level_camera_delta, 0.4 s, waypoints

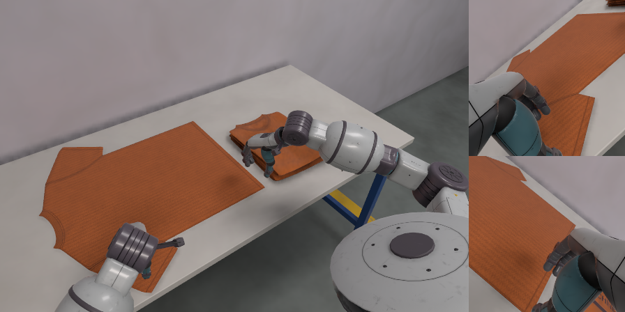R 121 895 967, 0 100 0, -73 0 68, 62, tips 22 16 153, 30 97 155, 6 99 155. L -211 882 572, 0 100 1, 43 0 -90, 63, tips 21 -15 153, 30 -98 155, 6 -99 154. Base. Camera 1792, 3 66 75, 100 -4 0

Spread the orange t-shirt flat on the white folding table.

R499521503500490500487t500506500i500494500m500492500 L504529499500496500488t500494500i500507500m500507500 B500500500
